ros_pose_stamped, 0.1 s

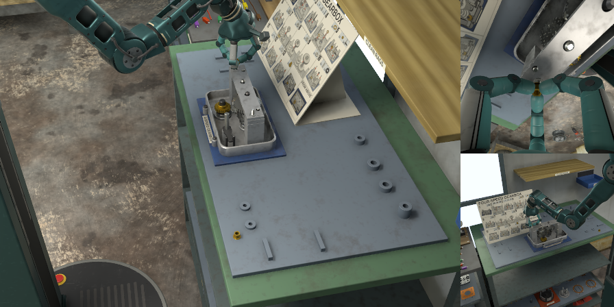R 533 218 1006, -1 0 -100, -99 -16 1, 8, tips 0 -13 135, 10 6 135, -11 6 135. Base. Camera 258 -1169 1941, 13 73 -66, 98 -19 -1
pose: {position: {x: 0.5327, y: 0.2185, z: 1.0062}, orientation: {x: 0.763, y: -0.647, z: -0.003, w: 0.001}}
gripper: {position: 0.0081}
thumb: {thumb_x: 0.0000, thumb_y: -0.0127, thumb_z: 0.1352}
index: {index_x: 0.0104, index_y: 0.0060, index_z: 0.1352}
middle: {middle_x: -0.0107, middle_y: 0.0062, middle_z: 0.1352}
base: {forward: 0.0000, left: 0.0000, turn_left: 0.000}

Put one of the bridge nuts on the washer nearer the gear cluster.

pose: {position: {x: 0.5305, y: 0.2179, z: 1.0042}, orientation: {x: 0.763, y: -0.647, z: -0.003, w: 0.000}}
gripper: {position: 0.0000}
thumb: {thumb_x: 0.0000, thumb_y: -0.0067, thumb_z: 0.1311}
index: {index_x: 0.0011, index_y: 0.0004, index_z: 0.1283}
middle: {middle_x: -0.0011, middle_y: 0.0004, middle_z: 0.1283}
base: {forward: -0.0001, left: 0.0000, turn_left: 0.000}
